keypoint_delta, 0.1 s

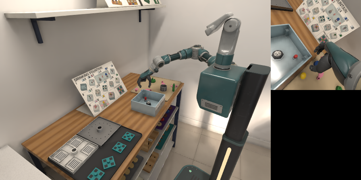R 57 574 1107, 1 100 0, -99 1 10, 53, tips 15 13 125, 24 81 125, 6 81 126, -10 40 66, -21 40 59. Base. Camera 1565, -2 48 88, 100 3 0

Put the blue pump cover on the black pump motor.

R494522551503500504493499495t500500500i500500500m500500500r500500500l500500500 B500500500
